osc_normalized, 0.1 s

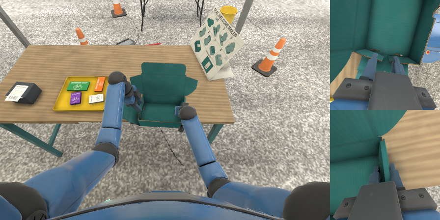R 596 -102 834, 62 -2 -79, -4 -100 -1, 26. L 593 140 883, 5 -30 -95, -100 4 -7, 39. Base. Head 0 57. Camera 97 1 1609, 54 0 -84, 0 -100 0

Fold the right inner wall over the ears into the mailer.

[0.000, 0.000, 0.000, 0.000, 0.000, 0.000, 1.00, 0.000, 0.000, 0.000, 0.000, 0.000, 0.000, 0.15, 0.000, 0.000, 0.000, 0.000, 0.000]
